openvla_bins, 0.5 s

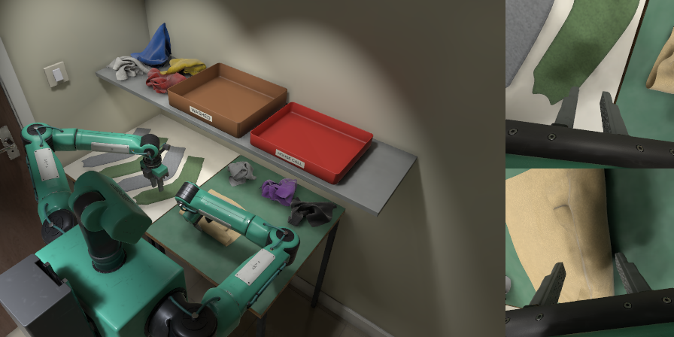R -185 203 1487, 18 54 82, -58 74 -35, 68. L -389 73 1556, -3 75 66, 80 41 -44, 30. Base. Camera 1960, 3 -75 -66

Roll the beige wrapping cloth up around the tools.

130 136 139 127 128 128 157 128 128 128 128 128 128 69 128 128 128
